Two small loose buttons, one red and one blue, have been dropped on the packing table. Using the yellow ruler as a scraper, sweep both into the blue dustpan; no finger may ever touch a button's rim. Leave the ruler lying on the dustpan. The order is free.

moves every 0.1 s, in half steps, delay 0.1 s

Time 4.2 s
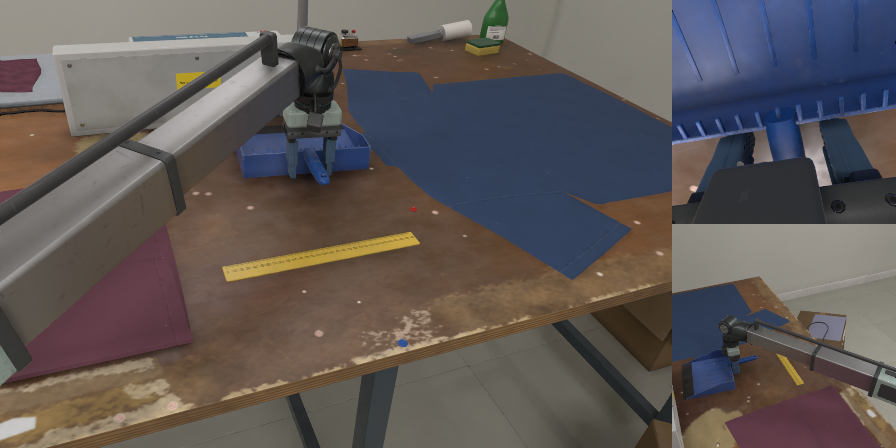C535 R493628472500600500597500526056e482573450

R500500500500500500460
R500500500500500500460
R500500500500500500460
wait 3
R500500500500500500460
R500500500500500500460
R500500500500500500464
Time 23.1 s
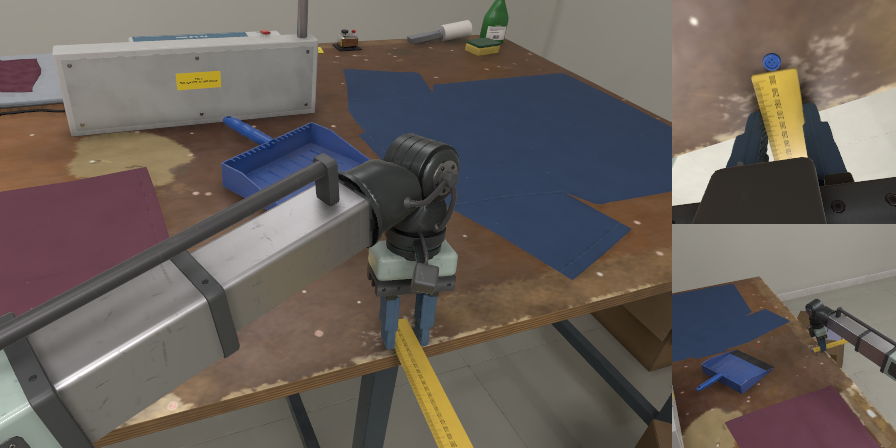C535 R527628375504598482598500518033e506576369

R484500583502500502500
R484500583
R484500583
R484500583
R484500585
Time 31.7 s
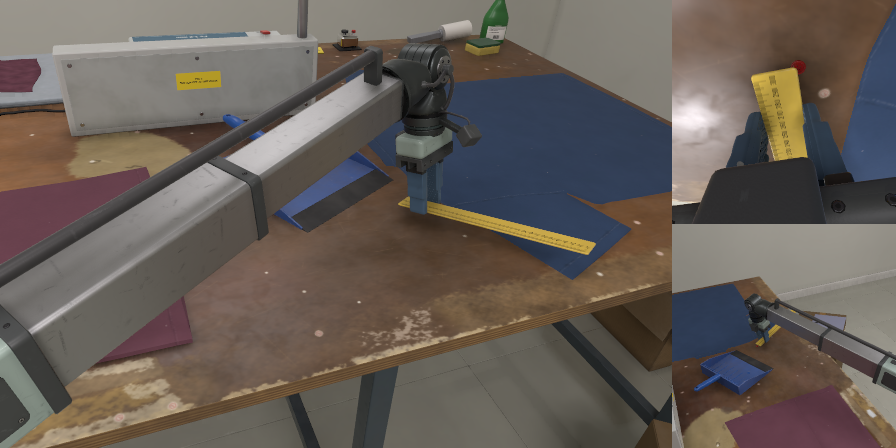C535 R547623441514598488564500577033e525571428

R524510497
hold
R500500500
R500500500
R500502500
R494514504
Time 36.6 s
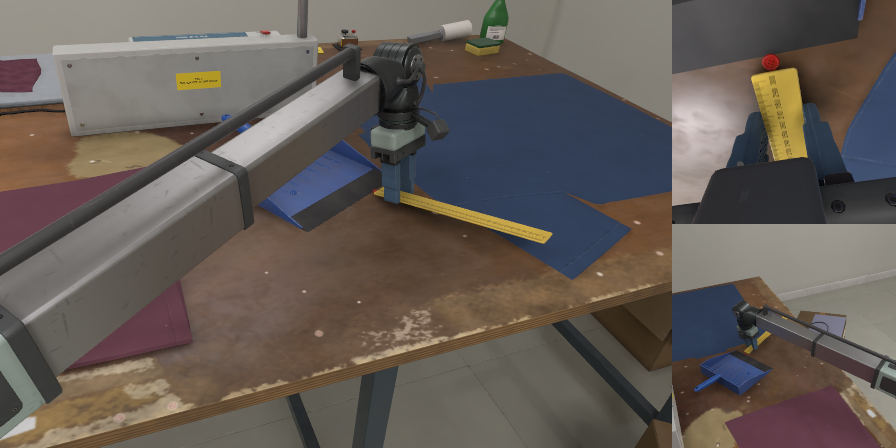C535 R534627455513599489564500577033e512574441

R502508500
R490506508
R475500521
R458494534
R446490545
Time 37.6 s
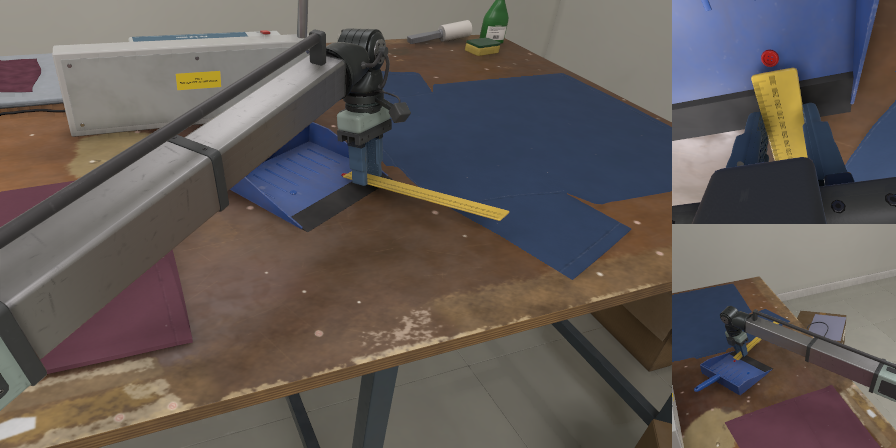C535 R521626466513598489564500577033e501572450

hold
hold
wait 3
R504500498
hold
hold
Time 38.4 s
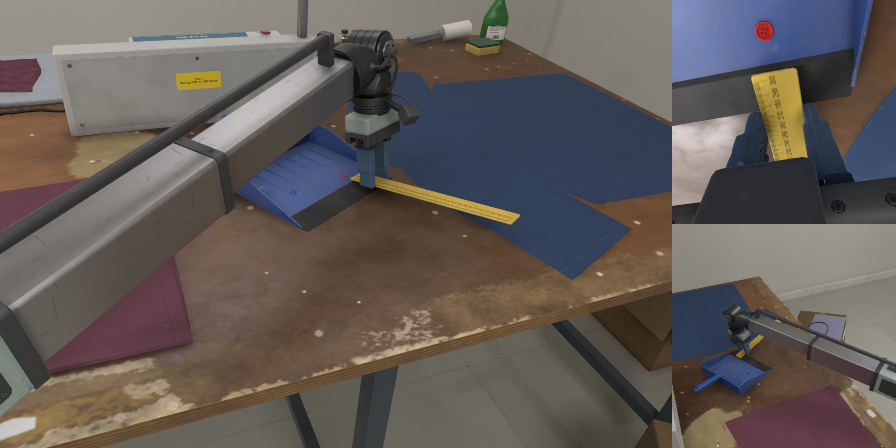C535 R523626464513599489564500577033e503572449

hold
R488506509
R477512517
R479510517
R485504513
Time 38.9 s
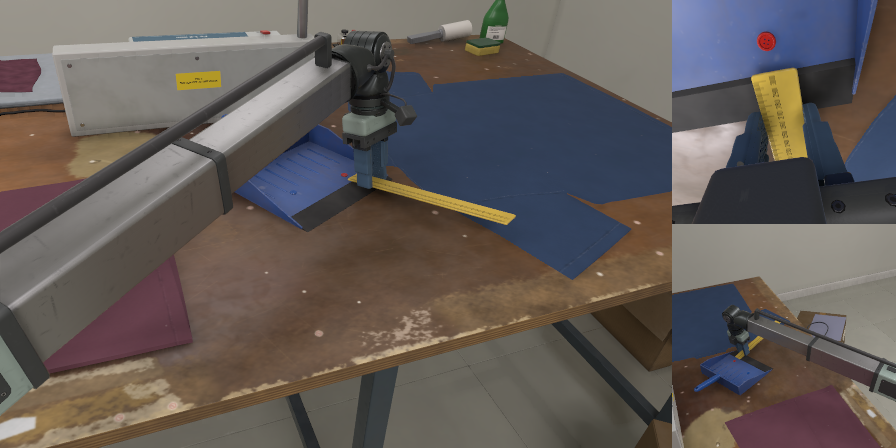C535 R521627466513599489564500577033e500574451

R475500521
R462498532
R471490523
R490478508500502500500
R496460504502510500500
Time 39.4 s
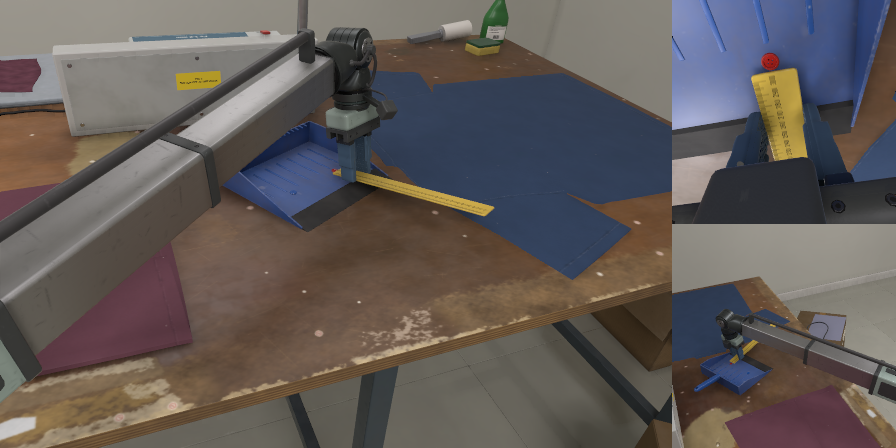C535 R515626471513598489564500577033e495572456

R491452512502520502500
R479458527502542504500
R468472542504562504500
R462482550506574504500
R464486550508576504500
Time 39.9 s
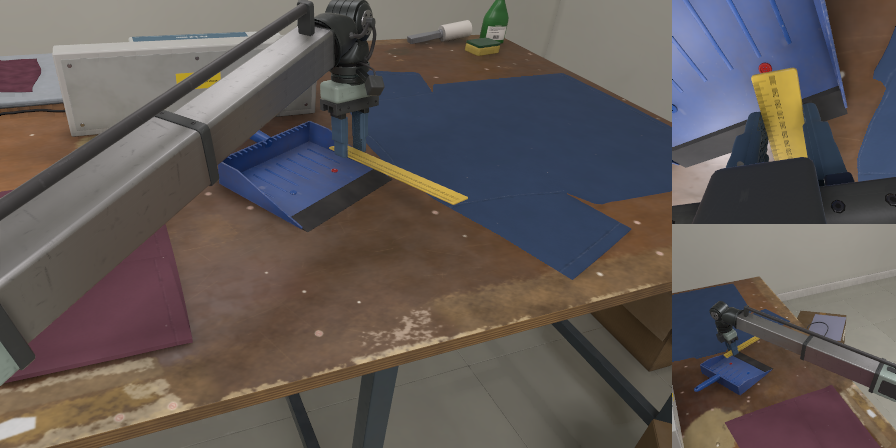C535 R510617477508599488583500555033e494564462

R464488552508578502500
R462488550508578502500
R463488552508578500500
R466488550510574500500
R466488552510574498500
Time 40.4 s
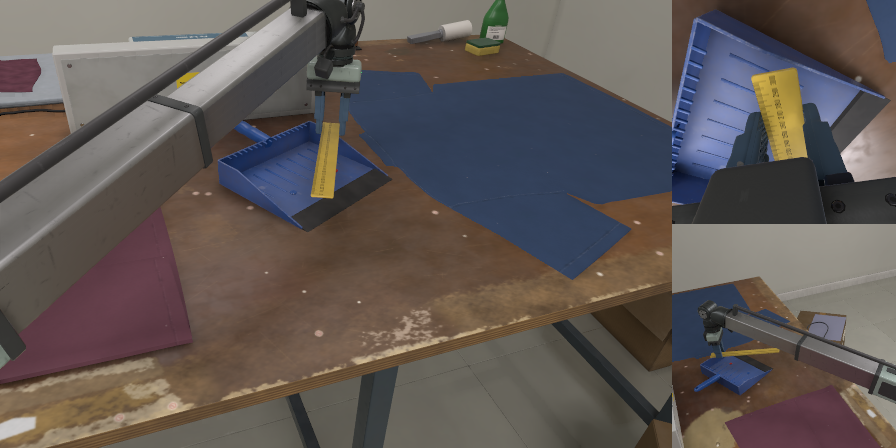C535 R501614490500600493599500490033e490560472

R470488546508570498500
R474490537506556498500
R483492525504540498500
R493496512502520500500
hold
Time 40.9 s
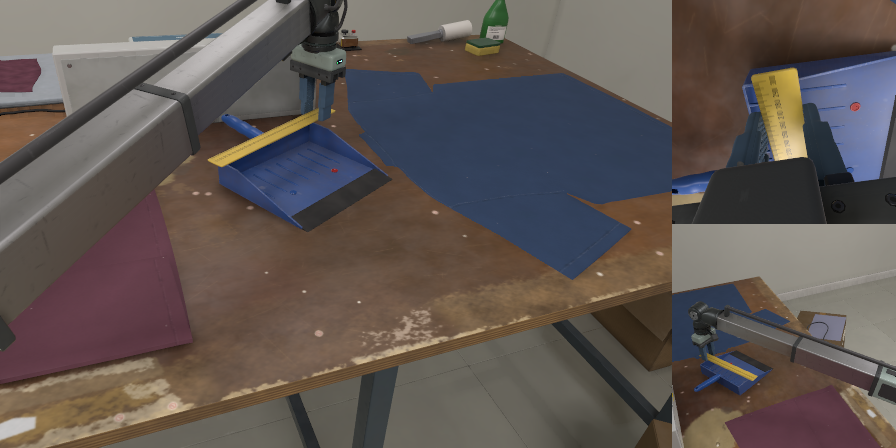C535 R494611501500600500578500437033e483558478

R500500500
R500500500500500500500
R500504500
R502516502
R502532502
R502536502500502500500
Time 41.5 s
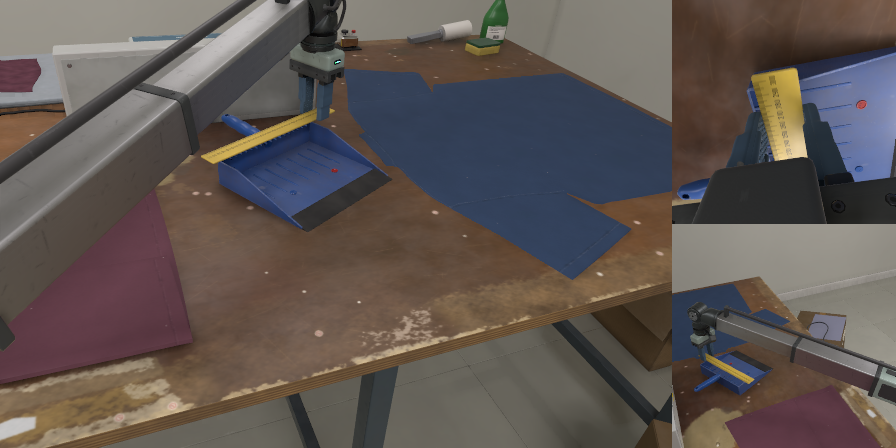C535 R494613501500600500577500437033e484561479

R500532502
R500518500
hold
hold
hold
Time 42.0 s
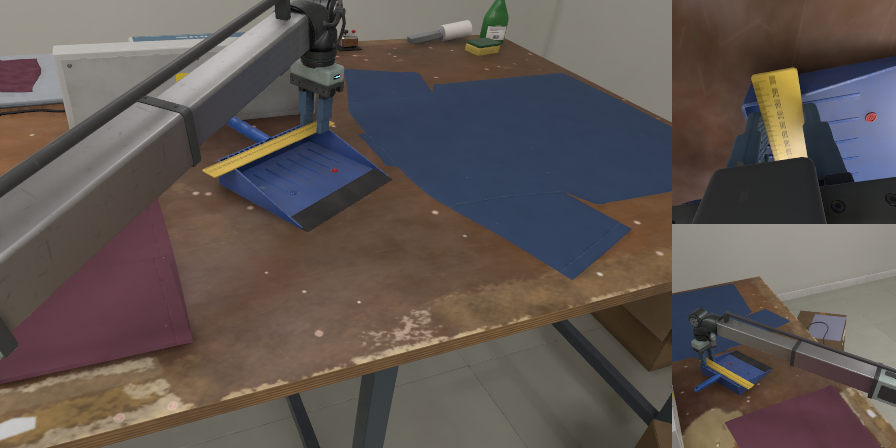C535 R494618501500600500577500436033e484564479

R500500500
hold
R498500502
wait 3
R500500500498500500514
hold
R500500500500500500500
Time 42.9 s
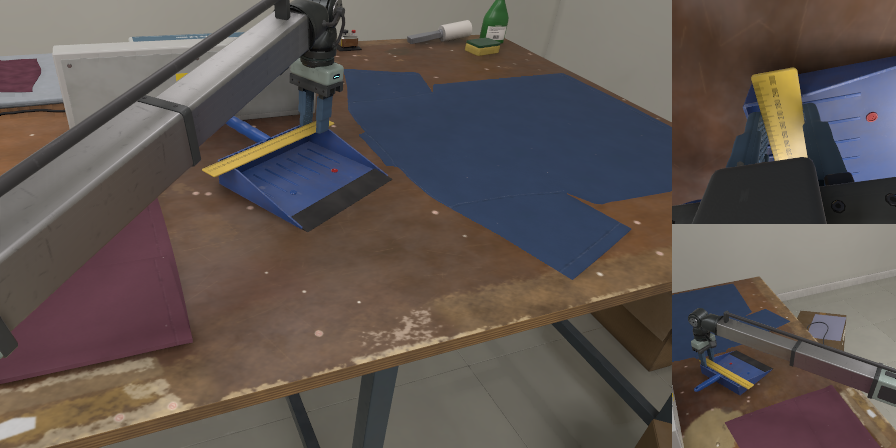C535 R494618502500600499577500436033e484564479

hold
hold
hold
hold
hold
R498486500
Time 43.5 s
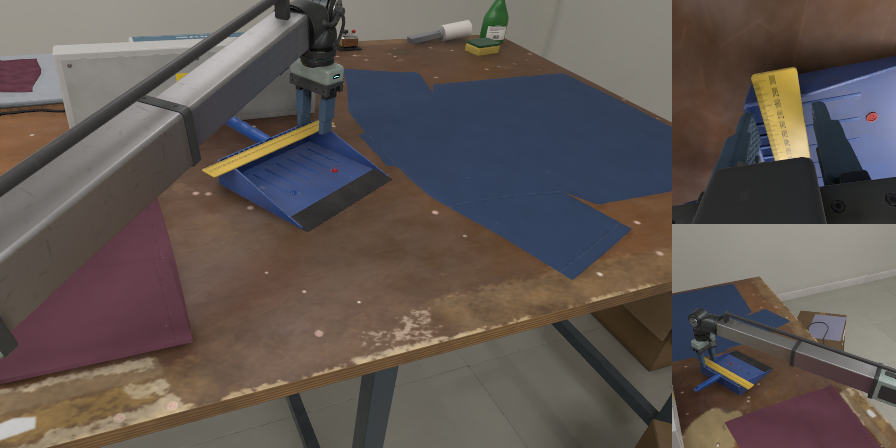C535 R494618502500600500577500436047e484564479

R498458500500504500500
R490450496500520500500
R475466489500542500500
R463486484500560500500
R461496484500566500500
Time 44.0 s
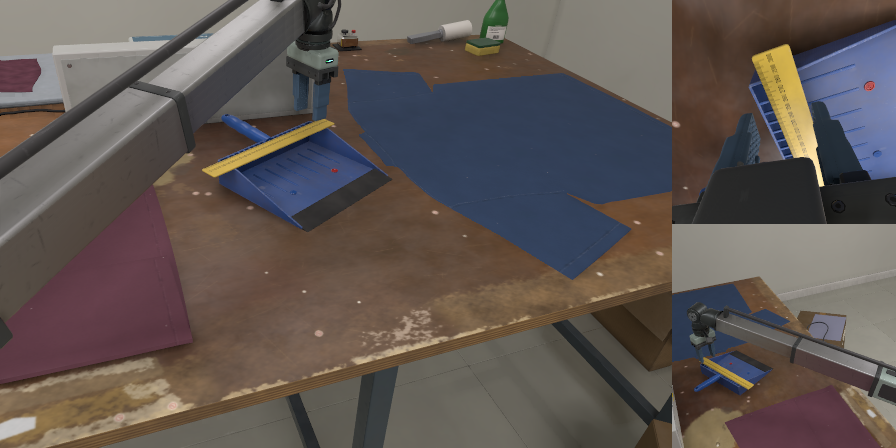C535 R489610500500600500557500418047e479557477

R463502486500564500500
R463504484500566500500
R463502482500566500500
R461502484500566500500
R461502486500564500500
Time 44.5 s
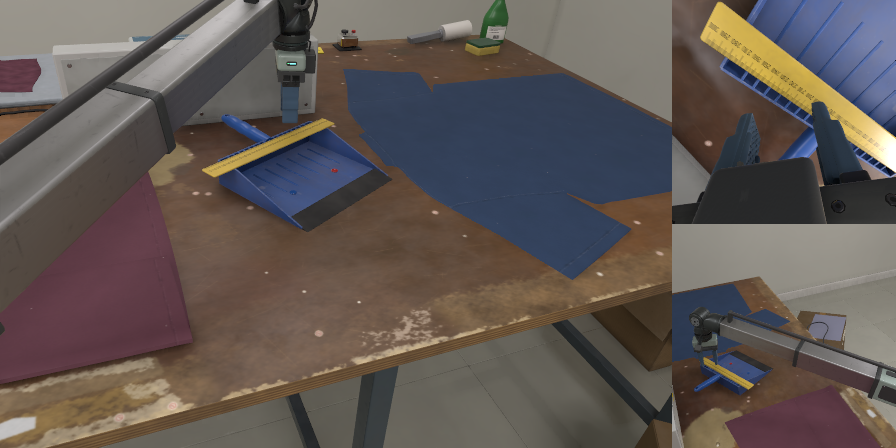C535 R479610495500600500502500400047e470557473

R463504486500564500500
R463504484500566500500
R463504484500566500500
R465502486500558500500
R473502489500546500500
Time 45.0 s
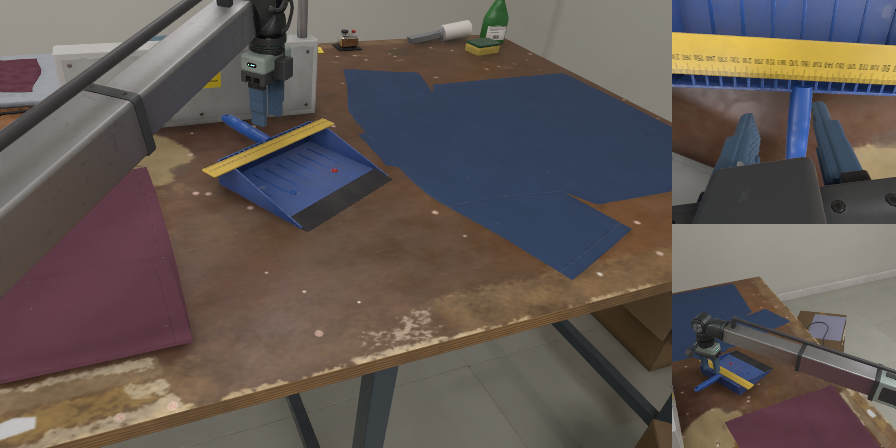C535 R470611492500600500447500415047e461558469

R482500493500530500500
R492500496500514500500
hold
hold
R502524498
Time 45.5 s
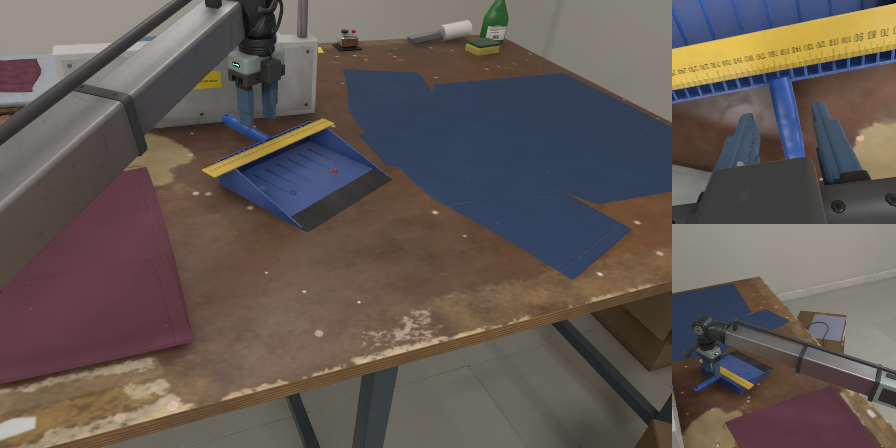C535 R467611491500600500436500423047e459558468

R502548498
R502560498
R500556498
R500550500
R500540500
